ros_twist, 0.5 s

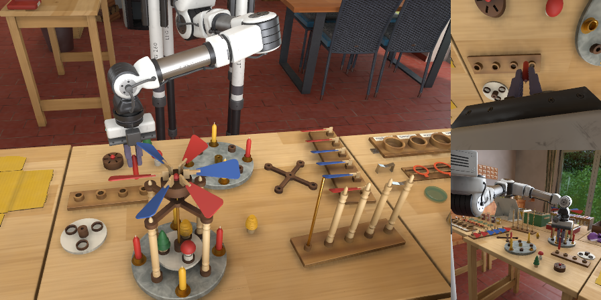R 721 -122 106, 1 0 -100, -39 92 -1, 13. Base. Camera 1466 88 703, -80 2 -59, -1 100 5

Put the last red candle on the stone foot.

twist: {linear: {x: -0.143, y: 0.180, z: 0.002}, angular: {x: 0.00, y: 0.00, z: 0.00}}
gripper: {position: 0.008}
cmd_vel: {linear: {x: 0.000, y: 0.000}, angular: {z: 0.000}}
